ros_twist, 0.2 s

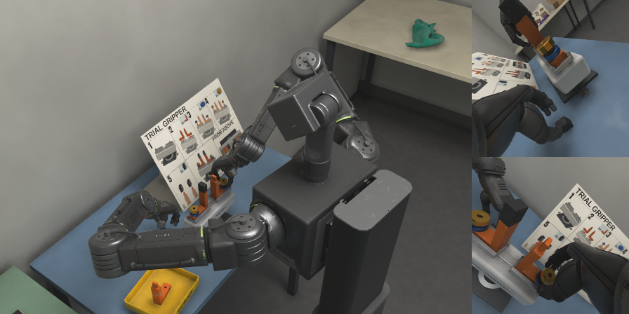R 436 -57 904, -2 -1 -100, 99 17 -2, 30, tips 13 18 105, 19 60 105, 6 61 106, -8 36 49, -18 35 44. L 480 139 813, 0 0 -100, -17 98 0, 27, tips 12 -20 104, 20 -59 106, 5 -59 105, -8 -34 55, -18 -33 50. Base. Camera -456 753 2035, 55 -53 -65, -70 -71 -1

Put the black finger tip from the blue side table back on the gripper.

right_twist: {linear: {x: 0.001, y: -0.008, z: -0.003}, angular: {x: -0.01, y: 0.00, z: 1.99}}
right_gripper: {position: 0.032}
right_thumb: {thumb_x: 0.000, thumb_y: 0.001, thumb_z: 0.005}
right_index: {index_x: 0.000, index_y: 0.000, index_z: 0.000}
right_middle: {middle_x: 0.000, middle_y: 0.000, middle_z: 0.000}
right_ring: {ring_x: 0.001, ring_y: 0.002, ring_z: 0.013}
right_little: {little_x: 0.004, little_y: -0.010, little_z: 0.015}
left_twist: {linear: {x: 0.001, y: -0.003, z: 0.000}, angular: {x: 0.00, y: 0.00, z: 0.00}}
left_gripper: {position: 0.027}
left_thumb: {thumb_x: 0.000, thumb_y: 0.000, thumb_z: 0.000}
left_index: {index_x: 0.000, index_y: 0.000, index_z: 0.000}
left_middle: {middle_x: 0.000, middle_y: 0.000, middle_z: 0.000}
left_ring: {ring_x: 0.000, ring_y: 0.000, ring_z: 0.000}
left_little: {little_x: 0.000, little_y: 0.000, little_z: 0.000}
cmd_vel: {linear: {x: 0.000, y: 0.000}, angular: {z: 0.00}}
